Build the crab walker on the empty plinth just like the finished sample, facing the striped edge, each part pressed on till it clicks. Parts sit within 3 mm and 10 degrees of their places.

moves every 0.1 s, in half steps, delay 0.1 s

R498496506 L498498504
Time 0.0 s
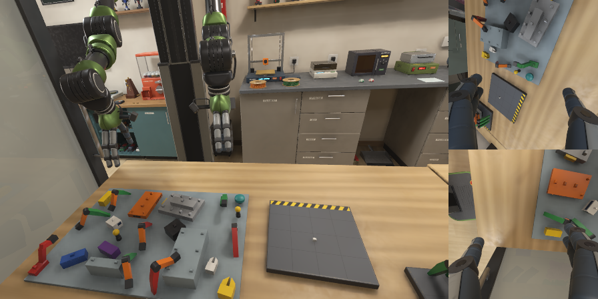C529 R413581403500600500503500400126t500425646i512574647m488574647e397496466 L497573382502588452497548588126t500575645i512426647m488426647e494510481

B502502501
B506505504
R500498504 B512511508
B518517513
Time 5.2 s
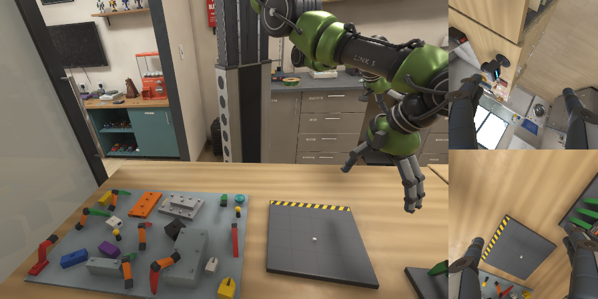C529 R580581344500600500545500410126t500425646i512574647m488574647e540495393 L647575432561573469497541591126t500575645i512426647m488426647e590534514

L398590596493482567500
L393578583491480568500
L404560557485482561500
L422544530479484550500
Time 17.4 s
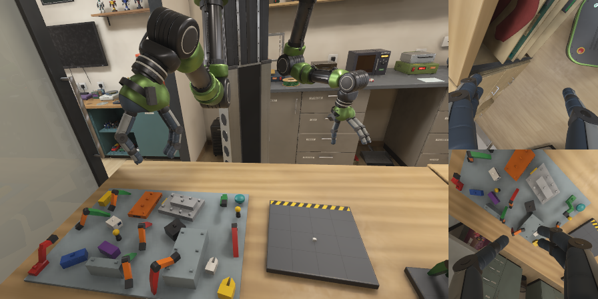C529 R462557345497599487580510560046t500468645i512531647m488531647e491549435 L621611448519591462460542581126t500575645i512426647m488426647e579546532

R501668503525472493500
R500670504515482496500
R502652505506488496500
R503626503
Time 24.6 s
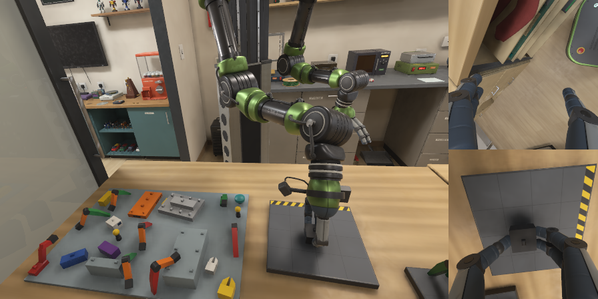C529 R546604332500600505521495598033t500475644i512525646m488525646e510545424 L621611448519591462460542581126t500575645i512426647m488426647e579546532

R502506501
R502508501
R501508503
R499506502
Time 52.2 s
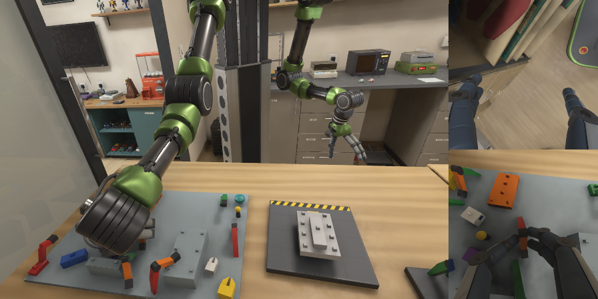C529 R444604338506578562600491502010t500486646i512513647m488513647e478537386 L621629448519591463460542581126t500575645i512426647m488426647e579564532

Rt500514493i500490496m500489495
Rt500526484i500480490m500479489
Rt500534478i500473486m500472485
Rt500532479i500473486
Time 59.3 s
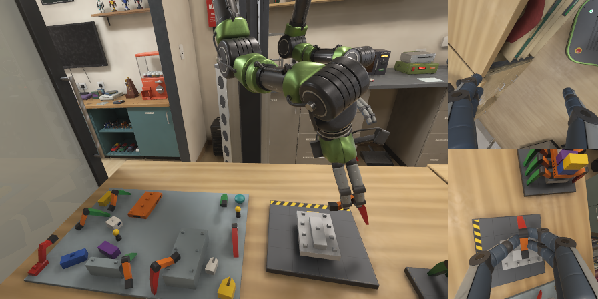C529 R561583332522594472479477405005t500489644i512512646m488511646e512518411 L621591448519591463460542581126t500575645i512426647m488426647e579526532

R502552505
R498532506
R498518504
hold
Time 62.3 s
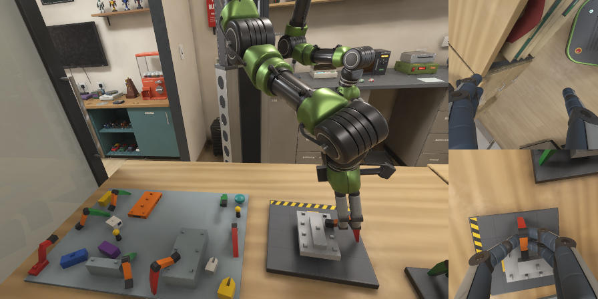C529 R561596333517597485478489403005t500489644i512512645m488511646e517509399 L621591448519591462459542581126t500575645i512426647m488426647e579526532

R496500505
R495500507
R493500506
R492502503
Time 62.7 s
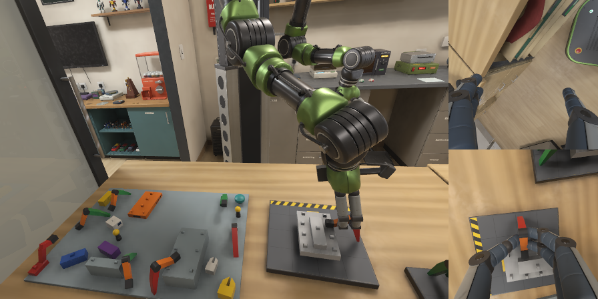C529 R561595333517597485478489403005t500489644i512511645m488511646e517510399 L621591448519591462459542581126t500575645i512426647m488426647e579526532

R494502499
hold
R498502499
hold
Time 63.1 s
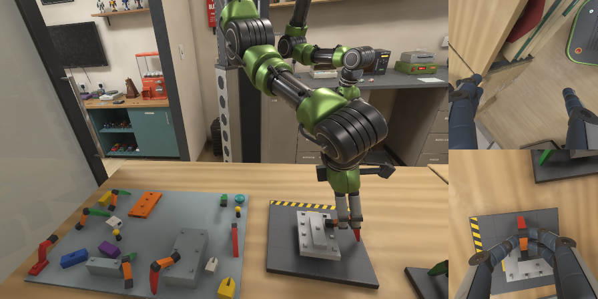C529 R561595333517597485478489403005t500489644i512511645m488511646e517510399 L621591448519591462459542581126t500575645i512426647m488426647e579526532

R499502502
R501502503
R500502504
R499502506
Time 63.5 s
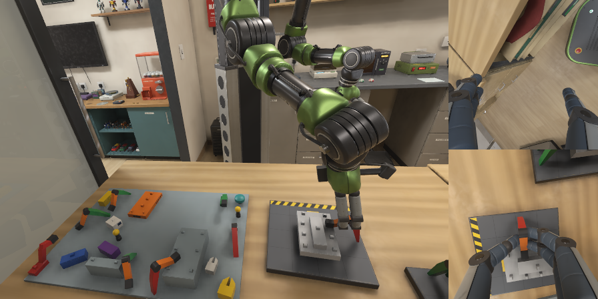C529 R561595333517597486477490403005t500489644i512511645m488511646e517509399 L621591448519591462460542581126t500575645i512426647m488426647e579526532

R497500507
R495500507
R495500502
hold
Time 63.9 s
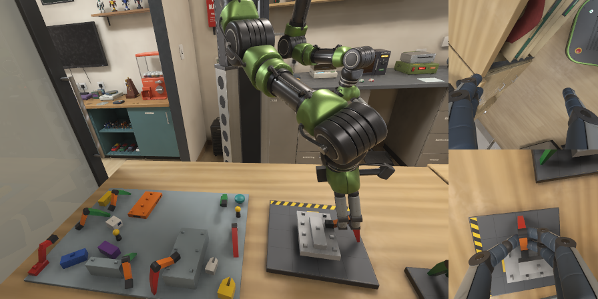C529 R561596333517597485478489403006t500488644i512511645m488511646e517510400 L621591448519591463460542581126t500575645i512426647m488426647e579526532

R497502501
hold
R497500501
hold
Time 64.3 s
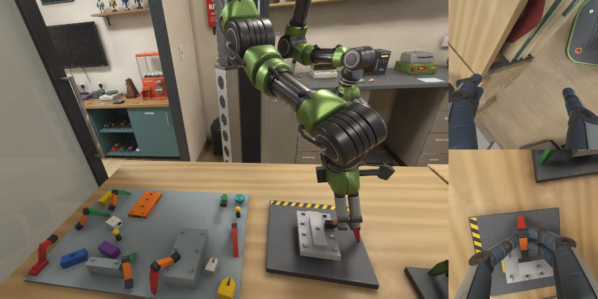C529 R561596333517597485478489403006t500488644i512511645m488511646e517510399 L621591448519591462459542581126t500575645i512426647m488426647e579526532

hold
Rt500515493i500485493m500485493
R498498504t500501500i500499500m500499500
Rt500499500i500501500m500501500
R498498504t500498500i500503500m500503500
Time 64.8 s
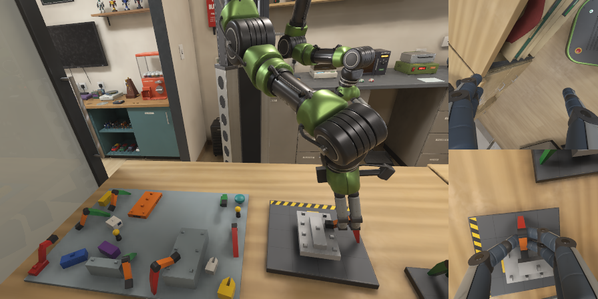C529 R561596333517597485478489403007t500487645i512511645m488511646e517509399 L621591448519591462459542581126t500575645i512426647m488426647e579526532

R498496504t500498499i500503499m500503499
Rm500502500
R494490504495500496500i500501500m500501500
R487486505489502491500t500498501m500502501
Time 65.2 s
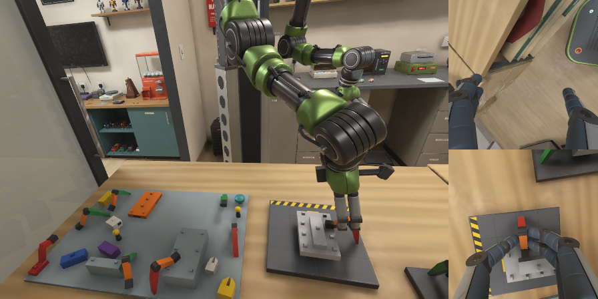C529 R561596333517597485478489403013t500485644i512515645m488514646e517510399 L621591448519591462460542581126t500575645i512426647m488426647e579526532

R477484508478504484500t500498501i500501501
R469486511472506479500t500501501i500499501m500497500
R469490513472506479500t500504500i500498501m500496500
R474494511477506483500t500504500i500497501m500495500
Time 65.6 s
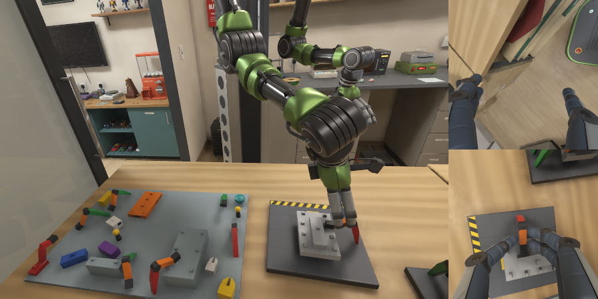C529 R558594333523594477475483405015t500483645i512516646m488515646e512517408 L621591448519591463460542581126t500575645i512426647m488426647e579526532

R484500506483504488500t500504500i500496500m500496500
R492504503t500503500i500495500
R497510501t500507497i500494498m500495498
R499514502t500501500i500498500m500499500
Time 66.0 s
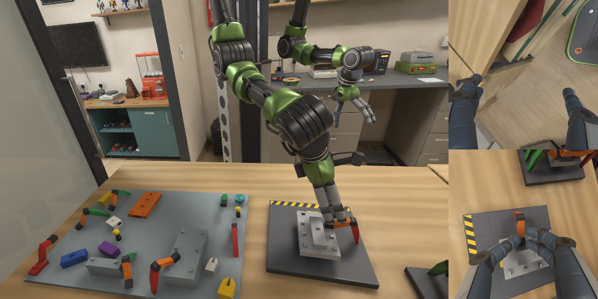C529 R555594334529589466471475408006t500488645i512512646m488510646e507522417 L621591448519591462460542581126t500575645i512426647m488426647e579526532

R501518503t500506497i500495498m500495498
R502520501t500498502i500500501m500501501
R503526499t500503499i500496499m500497499
R503530497t500503500i500496499m500496499
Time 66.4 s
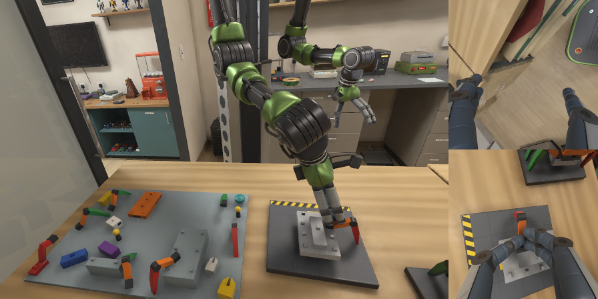C529 R556595334530589466471474408000t500494643i512508645m488507645e507522417 L621591448519591462460542581126t500575645i512426647m488426647e579526532

R502532496t500499501i500499500m500499500 L499500497
R502532496
Ri500498500
hold
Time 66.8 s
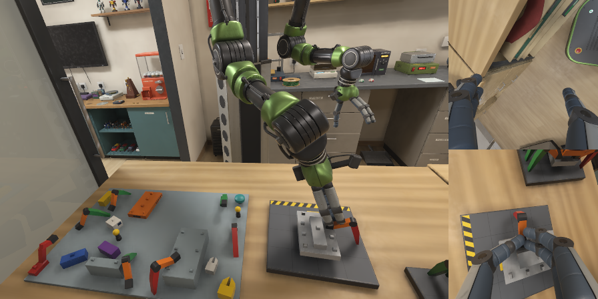C529 R556596335531588465471473408000t500494642i512508645m488508646e507522416 L621591449519591462460542581126t500575645i512426647m488426647e579526532

hold
R501518498
R498504499
R498492499t500498502i500499501m500499500
R493476501504504502500t500493502i500504501m500505500
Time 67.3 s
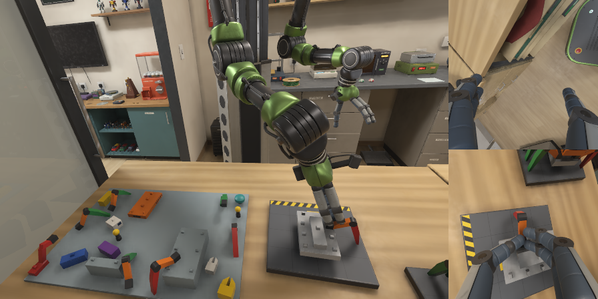C529 R555596335530589465471474408000t500494643i512508645m488508646e507522417 L621591449519591462460542581126t500575645i512426647m488426647e579526532

R473452512505518504500t500487503i500510501m500511501
R448430526508536508500t500488502i500510501
R417434543512554512500
R395454553516568513500
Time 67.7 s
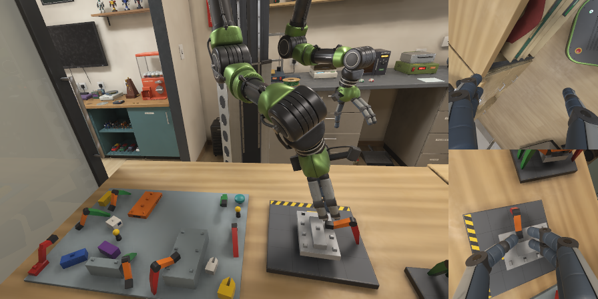C529 R551589336524591465462476411017t500482646i512516646m488517647e505524421 L621591448519591463459542581126t500575645i512426647m488426647e579526532

R384476557520576515500i500502500
R379488555522582514500
R379494555524582510500
R377498554525584508500
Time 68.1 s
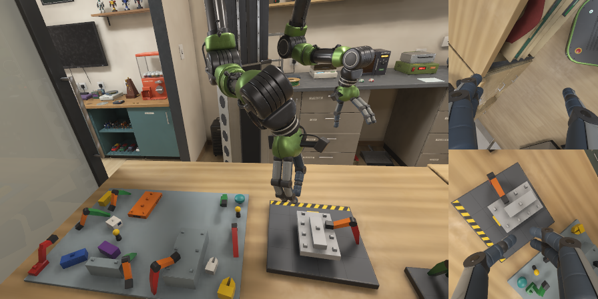C529 R532585344503595469430480431021t500480646i512519647m488518647e500528432 L621591448519591462460542581126t500575645i512426647m488426647e579526532

R376498556524582506500
R375498558524582504500
R375500558526582500500
R379504555525580498500
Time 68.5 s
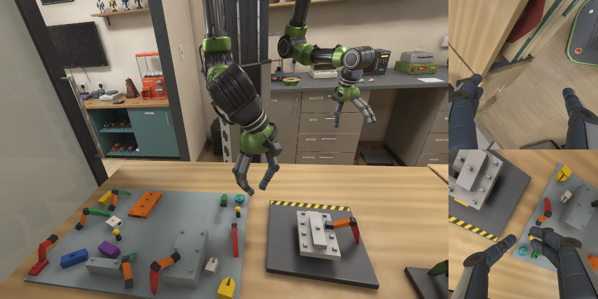C529 R513585353490598484407485466021t500480646i512519647m488518647e496530441 L621591448519591462460542581126t500575645i512426647m488426647e579526532

R398514546521568496500
R422524534514552497500
R451532523509532499500
R475534513
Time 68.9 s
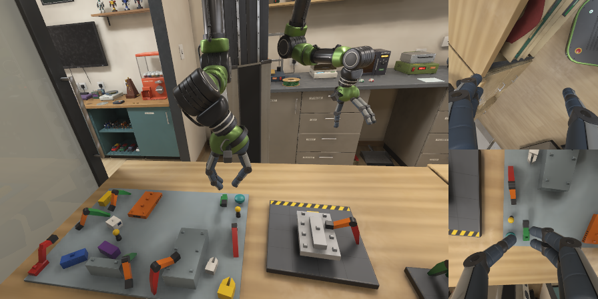C529 R497587360490599499401490499021t500480646i512519647m488518647e494531446 L621591448519591462460542581126t500575645i512426647m488426647e579526532

R491526507502506501500
R498516504
R499508502
hold
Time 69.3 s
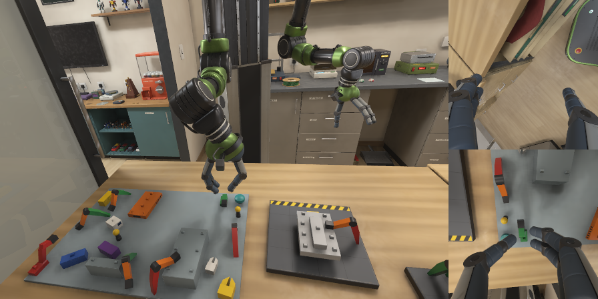C529 R495591361489599501401489504021t500480646i512519647m488518647e493531447 L621591448519591463460542581126t500575645i512426647m488426647e579526532

hold
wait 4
R501516503500504500500
R501532503498506499500
R501544503498508499500
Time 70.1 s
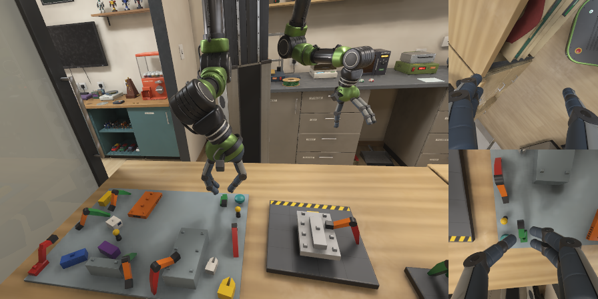C529 R495592361489599501401489504021t500480646i512519647m488518647e493531447 L621591448519591463460542581126t500575645i512426647m488426647e579526532

R501546503
R499538502
R499528502t500505500i500496500m500495500
R499516502i500495500
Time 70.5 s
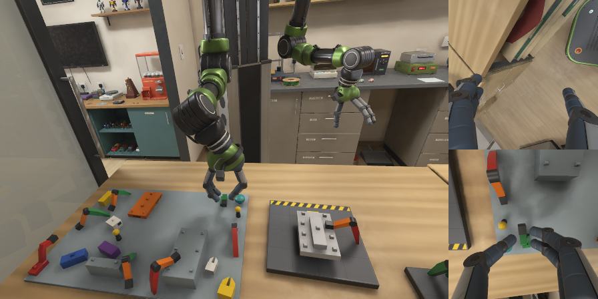C529 R495599361490599500401490507021t500480646i512519647m488518647e493531447 L621591448519591463460542581126t500575645i512426647m488426647e579526532

R499508502500500500500t500506500i500495500m500495500
Rt500506500i500495500m500494500
Rt500506500i500495500m500495500
R501500503t500506497i500495498m500495498
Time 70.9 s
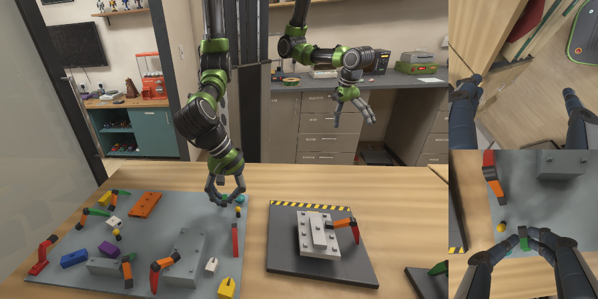C529 R495601361490599501401490507011t500486646i512514647m488513647e493531447 L621591448519591463460542581126t500575645i512426647m488426647e579526532

Rt500519490i500485493m500486493
Rt500530481i500475487m500476487
Rt500533478i500473485m500474485
Rt500532479i500472485m500473485
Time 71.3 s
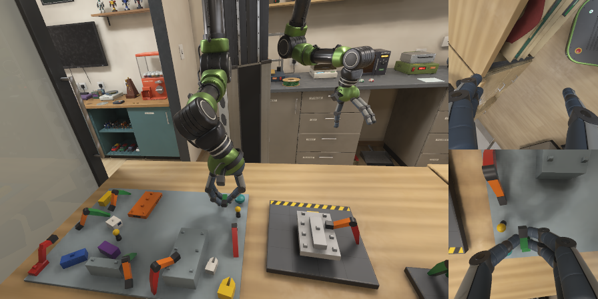C529 R495601361490599501401490507007t500489645i512513646m488512646e493531447 L621591448519591463460542581126t500575645i512426647m488426647e579526532

Rt500531480
hold
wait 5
R499494502
R499486502
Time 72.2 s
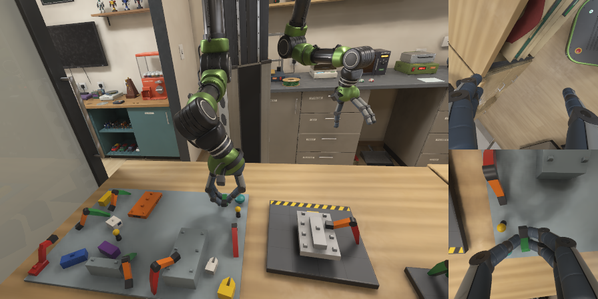C529 R495601361490599501401490507006t500489644i512513646m488512646e493531447 L621591448519591463460542581126t500575645i512426647m488426647e579526532

R499472502
R499464502
R499468502t500530481
hold
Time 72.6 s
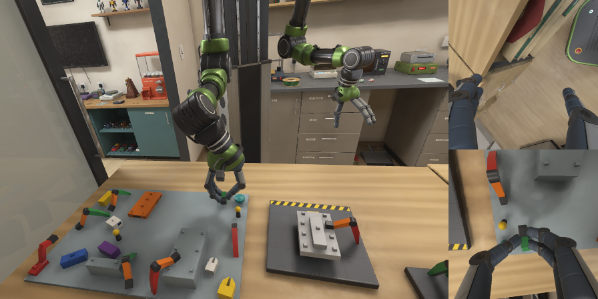C529 R495597361490599500401490507006t500490644i512513646m488512646e493531447 L621591448519591463460542581126t500575645i512426647m488426647e579526532

hold
hold
hold
R509478499
R527458494500502500500
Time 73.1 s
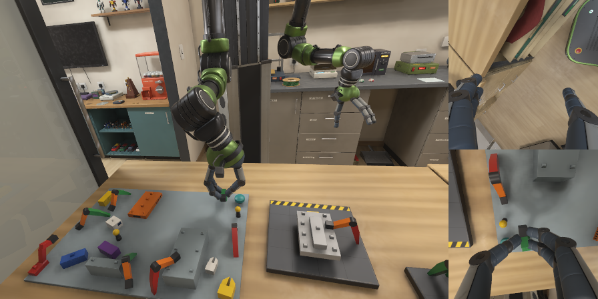C529 R495596361490599501401490507006t500490644i512513646m488512646e493531448 L621591448519591463460542581126t500575645i512426647m488426647e579526532

R569454481502504501500
R613462470501508503500t500529482i500471484
R648478459501510503500
R665488455501512503500
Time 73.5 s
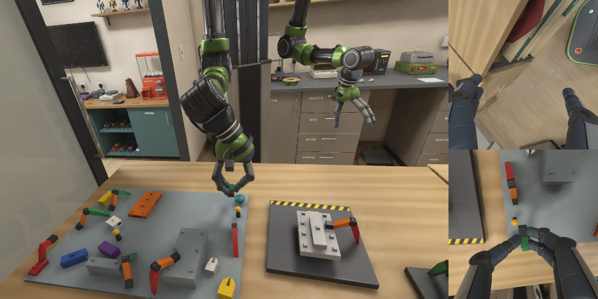C529 R503590359489599501401489509006t500490644i512513646m488512646e494531446 L621591448519591462460542581126t500575645i512426647m488426647e579526532

R672496454502512501500
R669500457502512501500
R641512465502510501500
R609522475500508500500
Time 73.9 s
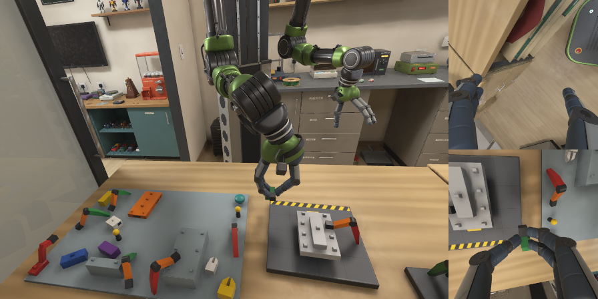C529 R529589351487599503402487515006t500490644i512513646m488512646e499529436 L621591448519591463460542581126t500575645i512426647m488426647e579526532

R565532484
R533532494
R512526498
R502518501
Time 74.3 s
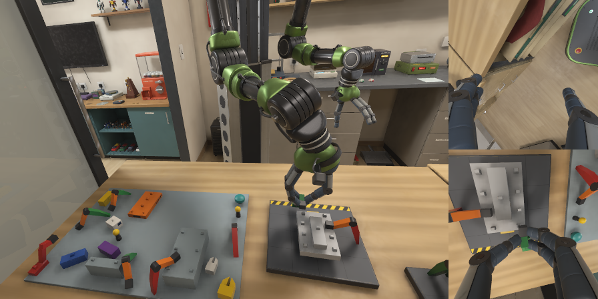C529 R543593347486599504403486518006t500490644i512513646m488512646e504527429 L621591448519591463460542581126t500575645i512426647m488426647e579526532

hold
hold
hold
hold
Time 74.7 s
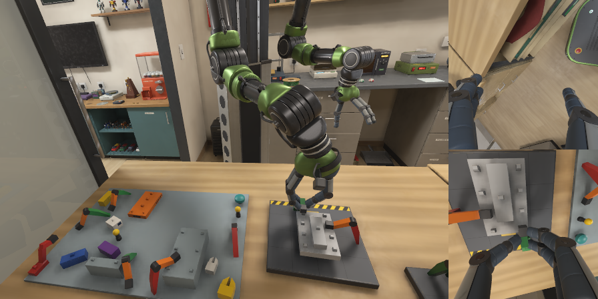C529 R543596347487599504403486518006t500490644i512513646m488512646e504527429 L621591448519591462460542581126t500575645i512426647m488426647e579526532

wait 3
R502500501
R504502502
R504504502t500528483i500470483m500472484
R501504503
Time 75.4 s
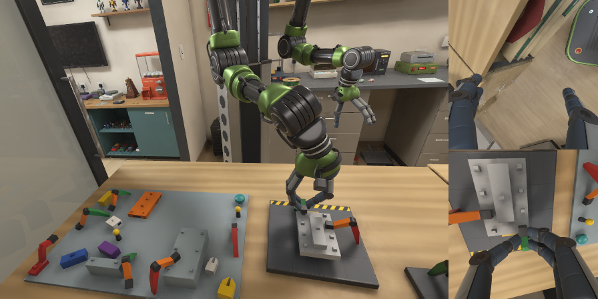C529 R544596347487599504403487518006t500490644i512513646m488512646e504527429 L621591448519591462460542581126t500575645i512426647m488426647e579526532

R500506504
R500508504
R500508504
R499508502
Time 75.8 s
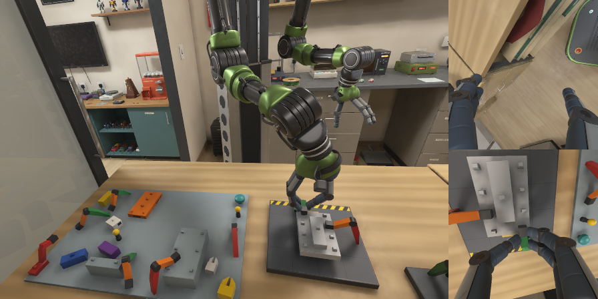C529 R544597347487599504403487518006t500489644i512513646m488511646e504527429 L621591448519591462460542581126t500575645i512426647m488426647e579526532

hold
hold
hold
hold
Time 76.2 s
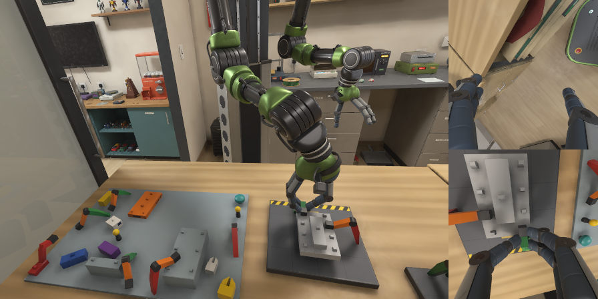C529 R544598347487599504403486518006t500489644i512513646m488511646e504527428 L621591448519591463460542581126t500575645i512426647m488426647e579526532

Rt500522488i500477488m500478489
Rt500508497i500492497m500492497
R499498502t500499500i500501500m500501500
Rt500498500i500502500m500502500
R499496502t500497500i500503500m500503500
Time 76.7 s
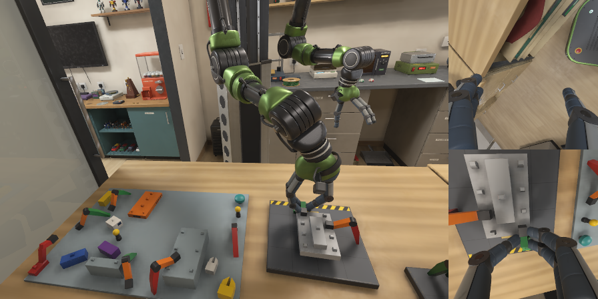C529 R544598347487599504403487518009t500487645i512514647m488513647e504527429 L621591448519591462460542581126t500575645i512426647m488426647e579526532

Ri500503500m500503500
R498490499503500499500t500498500
R497484497505502498500t500498500m500503500
R497478492510502498500t500497501
